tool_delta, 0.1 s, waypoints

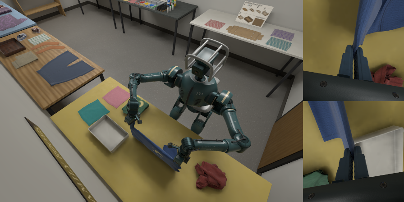R -160 941 507, -16 97 -20, -63 -25 -73, 5. L 145 945 249, -16 97 -20, 62 26 74, 5. Base. Camera 1125, -1 78 62, 100 2 0

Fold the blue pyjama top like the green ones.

R500513520497499500502 L500485519503501500502 B500500500
